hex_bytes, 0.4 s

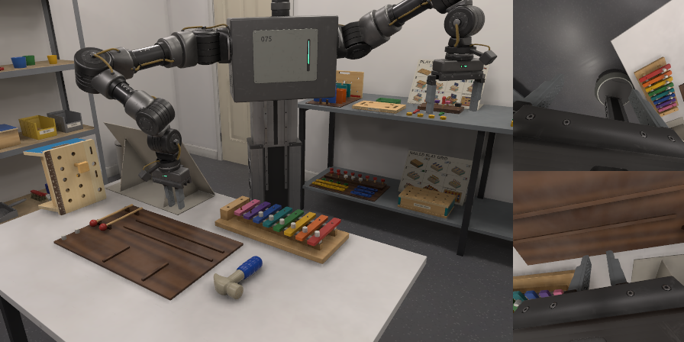R -258 537 1134, 5 99 10, -87 -1 50, 27. L 498 242 1049, 0 100 0, -99 0 -14, 110. Base. Camera 643, -1 36 93, 100 3 0

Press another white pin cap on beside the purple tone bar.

A2DC1E7CA7EA770761C147FF8047FE800800800000800800800
